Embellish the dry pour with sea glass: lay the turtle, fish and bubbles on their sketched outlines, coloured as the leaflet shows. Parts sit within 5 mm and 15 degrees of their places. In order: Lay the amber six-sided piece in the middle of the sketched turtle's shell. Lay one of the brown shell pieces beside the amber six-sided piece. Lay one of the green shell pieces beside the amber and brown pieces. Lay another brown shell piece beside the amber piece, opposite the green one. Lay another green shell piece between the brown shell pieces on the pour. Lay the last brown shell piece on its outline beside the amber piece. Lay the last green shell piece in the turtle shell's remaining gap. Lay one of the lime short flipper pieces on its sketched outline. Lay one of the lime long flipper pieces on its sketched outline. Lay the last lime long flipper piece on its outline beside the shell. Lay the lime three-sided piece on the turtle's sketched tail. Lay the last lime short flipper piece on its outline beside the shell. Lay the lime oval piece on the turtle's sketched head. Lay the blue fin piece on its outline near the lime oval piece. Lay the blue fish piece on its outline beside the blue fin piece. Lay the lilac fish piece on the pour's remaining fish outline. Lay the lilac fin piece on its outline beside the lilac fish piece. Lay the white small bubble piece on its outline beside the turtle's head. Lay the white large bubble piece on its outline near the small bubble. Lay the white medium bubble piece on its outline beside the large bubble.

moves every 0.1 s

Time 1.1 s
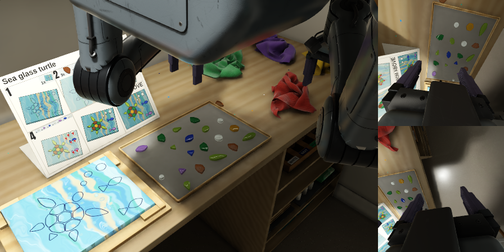C538 R582615428500600500568500426094e558578342 L495631473500600500568500426094e459585391

hold
R499500493500502500500
R499501482500505500500
R498502467500510500500
R496502456500514500500
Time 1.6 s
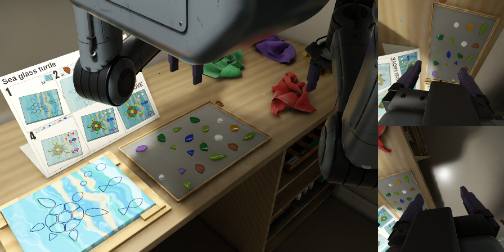C538 R581616417500600500559500419094e557581335 L495630473500600500568500426094e459585391

R495503449500515500500
R495503448500515500500
R496503448499516500500
R496503448499516500500
R496503448500516500500
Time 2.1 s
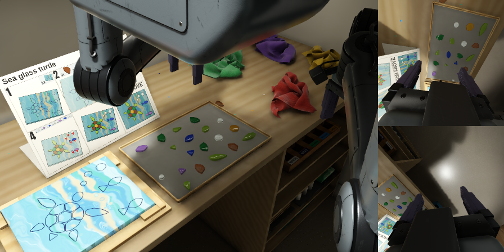C538 R580617388500600500532500405094e555585307 L495631473500600500568500426094e459585391

R496503448500516501500
R496502448499515501500
R496502448499515500500
R496503448499516500500
R496503448500516500500
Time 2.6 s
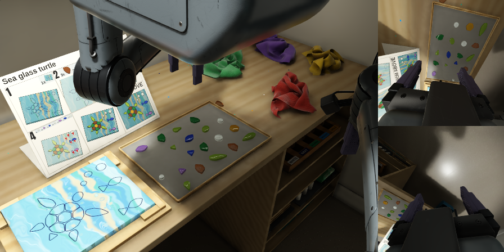C538 R578618359500600500502500400094e547580280 L495631473500600500568500426094e459585391

R495503448500516500500
R495503448499515500500
R496503448499515500500
R496502449500516500500
R495503449500516500500
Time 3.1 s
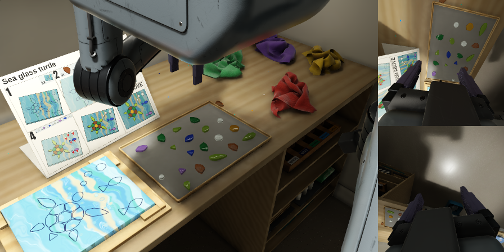C538 R577619333499600501475501403094e526568261 L495631473500600500568500426094e459585391

R496503449499516499500
R497502455499514499500
R498502465499510500500
R498502479499506500500
R499502492
